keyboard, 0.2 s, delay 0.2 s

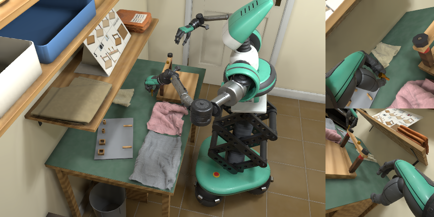R 130 1123 1911, -40 86 -32, -68 -51 -54, 52, tips 15 13 124, 24 81 125, 6 81 125, -10 40 66, -22 39 60. L -56 1118 1377, -15 98 10, 81 18 -57, 8, tips 14 -32 125, 24 -55 126, 6 -55 125, -10 -42 58, -20 -39 53. Base. Camera 1286, 0 67 74, 100 0 0

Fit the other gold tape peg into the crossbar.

L> d11 r19 w20 e1 x8
